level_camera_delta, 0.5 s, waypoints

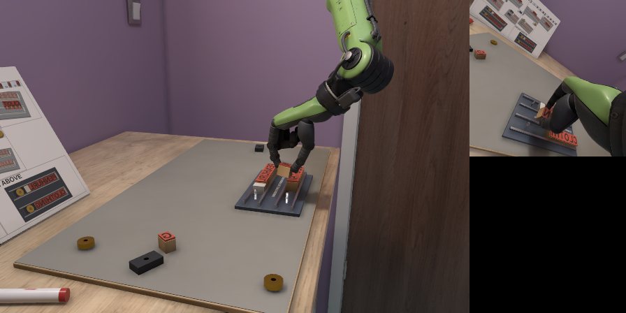R 99 228 706, -9 99 10, -88 -12 46, 9, tips 15 30 124, 15 63 125, 6 45 62, -10 43 56. Base. Camera 320, 0 29 96, 100 0 0

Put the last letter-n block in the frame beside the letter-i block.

R515525528508478483491t502519494i503483494m500500501r500500500 B500500500
